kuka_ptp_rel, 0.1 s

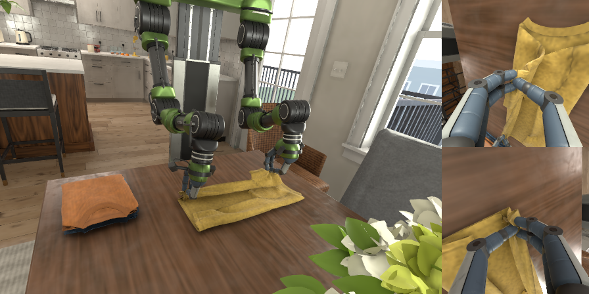R joints -16 25 81 -10 -93 -169, 562 -106 45, -43 -14 -89, -90 1 43, 0, tips 0 -5 141, 12 7 145, -12 7 145. L joints -1 16 101 -4 -105 -164, 509 205 85, -43 -13 -89, 85 26 -45, 0, tips 0 4 141, 12 -6 144, -12 -5 144. Torso joints 553. Base. Camera 1158 -210 465, -87 28 -39, 26 96 12

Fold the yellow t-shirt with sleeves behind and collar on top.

R: PTP_REL {A1 0.25, A2 -1.45, A3 2.44, A4 0.64, A5 0.65, A6 -0.02}
R: GRIP(0.5)
L: PTP_REL {A1 -0.56, A2 -1.66, A3 2.84, A4 -0.80, A5 0.54, A6 0.19}
